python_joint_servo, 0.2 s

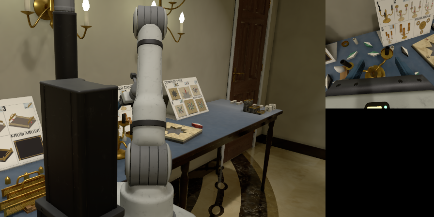R joints -45 22 110 87 22 73, 449 507 1013, 21 74 -64, 96 -27 1, 84. Torso joints 449. Base. Camera -463 -476 1333, 75 62 -23, 65 -76 4
arm.servo_j([-0.786, 0.382, 1.926, 1.519, 0.384, 1.272])
arm.gripper.move(0.084)
torso.move(0.449)
base.move(0.000, 0.000, 0.000)

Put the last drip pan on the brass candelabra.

arm.servo_j([-0.786, 0.383, 1.925, 1.518, 0.384, 1.274])
base.move(-0.025, 0.000, 0.000)
